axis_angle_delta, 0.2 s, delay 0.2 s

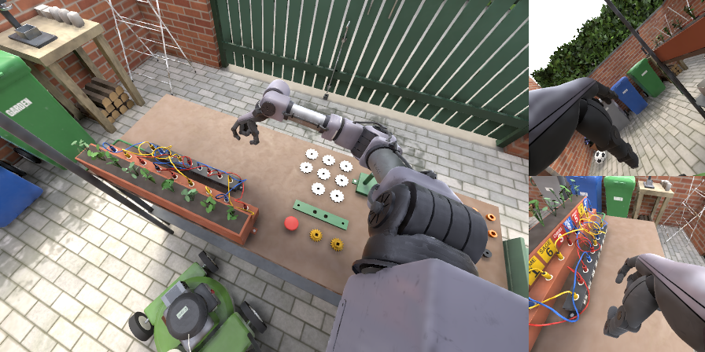R 485 -478 160, -11 46 -88, 96 -17 -21, 27, tips 15 17 108, 24 76 110, 5 43 75, -11 40 66, -27 38 59. L 416 322 138, 55 1 -83, -82 16 -54, 96, tips 15 12 123, 26 -105 124, 5 -106 125, -16 -106 122, -40 -102 103. Base. Head -63 60. Camera 190 -59 782, 23 -44 -87, -89 -45 0

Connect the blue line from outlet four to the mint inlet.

done
